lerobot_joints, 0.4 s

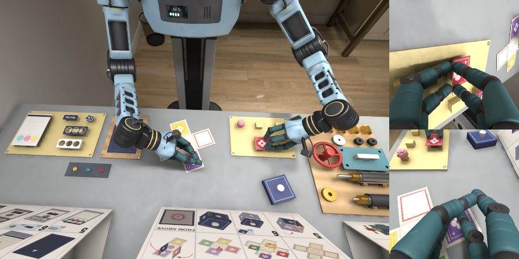R joints 25 4 -20 82 -117 83 -157, 495 32 856, -1 81 -59, 100 2 0, 0, tips 19 23 123, 19 33 139, -19 10 139, -19 -10 139. L joints 7 45 -2 95 82 -94 99, 429 295 838, 0 -60 -80, 1 -80 60, 0, tips 19 5 131, 19 -10 131, -19 -10 131, -19 5 130. Torso joints 688. Base. Camera 744 50 1445, -50 -3 -87, -6 100 0
{"right_j1.pos": 25.2, "right_j2.pos": 4.1, "right_j3.pos": -20.4, "right_j4.pos": 81.8, "right_j5.pos": -117.4, "right_j6.pos": 83.4, "right_j7.pos": -157.4, "right_grip.pos": 0, "right_thumb_x.pos": 18.6, "right_thumb_y.pos": 23.2, "right_thumb_z.pos": 122.9, "right_index_x.pos": 18.6, "right_index_y.pos": 32.8, "right_index_z.pos": 139.1, "right_middle_x.pos": -18.6, "right_middle_y.pos": 10.1, "right_middle_z.pos": 139.5, "right_ring_x.pos": -18.6, "right_ring_y.pos": -10.0, "right_ring_z.pos": 139.4, "left_j1.pos": 7.0, "left_j2.pos": 44.9, "left_j3.pos": -1.5, "left_j4.pos": 94.5, "left_j5.pos": 82.2, "left_j6.pos": -94.5, "left_j7.pos": 99.3, "left_grip.pos": 0, "left_thumb_x.pos": 18.6, "left_thumb_y.pos": 4.7, "left_thumb_z.pos": 130.6, "left_index_x.pos": 18.6, "left_index_y.pos": -10.3, "left_index_z.pos": 130.8, "left_middle_x.pos": -18.6, "left_middle_y.pos": -9.9, "left_middle_z.pos": 130.7, "left_ring_x.pos": -18.6, "left_ring_y.pos": 5.3, "left_ring_z.pos": 130.3, "t1.pos": 688.1, "forward.pos": 0.0, "left.pos": 0.0, "turn_left.pos": 0.0}

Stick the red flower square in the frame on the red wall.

{"right_j1.pos": 24.8, "right_j2.pos": 4.4, "right_j3.pos": -20.3, "right_j4.pos": 82.5, "right_j5.pos": -117.3, "right_j6.pos": 83.6, "right_j7.pos": -157.2, "right_grip.pos": 0, "right_thumb_x.pos": 18.6, "right_thumb_y.pos": 28.6, "right_thumb_z.pos": 118.9, "right_index_x.pos": 18.6, "right_index_y.pos": 21.5, "right_index_z.pos": 138.5, "right_middle_x.pos": -18.6, "right_middle_y.pos": 10.4, "right_middle_z.pos": 139.5, "right_ring_x.pos": -18.6, "right_ring_y.pos": -11.2, "right_ring_z.pos": 139.4, "left_j1.pos": 7.3, "left_j2.pos": 45.5, "left_j3.pos": -0.9, "left_j4.pos": 95.8, "left_j5.pos": 83.0, "left_j6.pos": -95.5, "left_j7.pos": 100.7, "left_grip.pos": 0, "left_thumb_x.pos": 18.6, "left_thumb_y.pos": -3.3, "left_thumb_z.pos": 126.6, "left_index_x.pos": 18.6, "left_index_y.pos": 2.6, "left_index_z.pos": 125.2, "left_middle_x.pos": -18.6, "left_middle_y.pos": 2.7, "left_middle_z.pos": 125.2, "left_ring_x.pos": -18.6, "left_ring_y.pos": -6.2, "left_ring_z.pos": 125.0, "t1.pos": 688.1, "forward.pos": 0.1, "left.pos": -0.2, "turn_left.pos": 0.0}
